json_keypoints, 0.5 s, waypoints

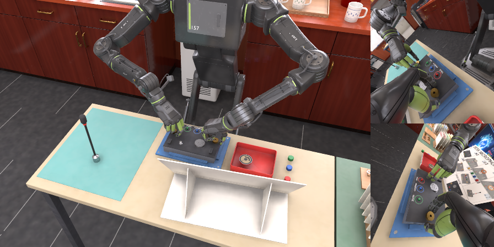R 428 -35 864, 0 -1 -100, 37 93 -1, 31, tips 15 23 125, 24 70 125, 6 70 125, -10 41 66, -22 39 59. L 430 141 862, 0 1 -100, 20 98 1, 31, tips 15 -24 125, 24 -69 125, 6 -70 125, -10 -41 65, -21 -39 59. Base. Camera 1280 328 1789, -68 -25 -69, -32 95 -2
{"right": {"points": [427.7, -34.3, 983.7, 418.6, -59.3, 863.9, 437.6, -11.5, 863.5], "thumb": [15.3, 23.4, 124.7], "index": [23.9, 70.0, 125.1], "middle": [6.2, 69.8, 125.3], "ring": [-10.3, 40.7, 65.7], "little": [-21.5, 39.1, 59.2]}, "left": {"points": [430.3, 139.2, 982.1, 435.0, 165.6, 862.3, 424.7, 115.7, 861.8], "thumb": [14.6, -23.5, 124.7], "index": [24.1, -69.4, 125.5], "middle": [6.0, -69.6, 125.4], "ring": [-9.9, -40.6, 65.4], "little": [-21.1, -39.0, 59.0]}, "base": [0.0, 0.0, 0.000]}

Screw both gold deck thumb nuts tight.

{"right": {"points": [429.5, -35.0, 984.9, 436.7, -59.9, 864.9, 422.0, -10.6, 864.8], "thumb": [15.2, 23.6, 124.7], "index": [24.0, 70.6, 125.0], "middle": [6.2, 69.7, 125.4], "ring": [-10.4, 40.7, 65.3], "little": [-21.2, 39.2, 58.9]}, "left": {"points": [430.3, 142.0, 982.0, 418.2, 165.7, 862.2, 441.3, 120.0, 861.8], "thumb": [14.4, -23.7, 124.7], "index": [24.1, -69.5, 125.4], "middle": [6.0, -69.7, 125.4], "ring": [-10.0, -40.0, 65.7], "little": [-21.0, -39.0, 59.4]}, "base": [-0.1, -0.1, 0.000]}
